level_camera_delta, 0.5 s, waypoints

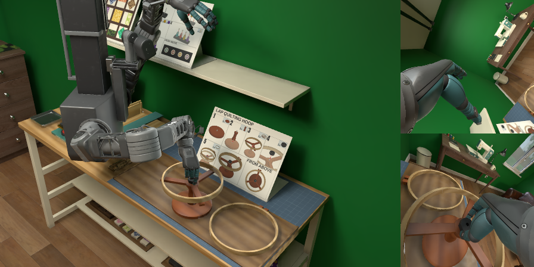R -6 950 1234, 1 100 0, 29 0 -96, 18, tips 15 24 124, 15 69 125, 7 45 63, -10 43 56. L 10 365 1304, 56 83 -1, -52 36 77, 96, tips 15 12 123, 21 -106 124, 4 -106 125, -13 -107 122. Base. Camera 1098, 1 51 86, 100 -3 0

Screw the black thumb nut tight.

R499501501499581501485t504520495i503479493m500499501r500500500 L500500500 B500500500
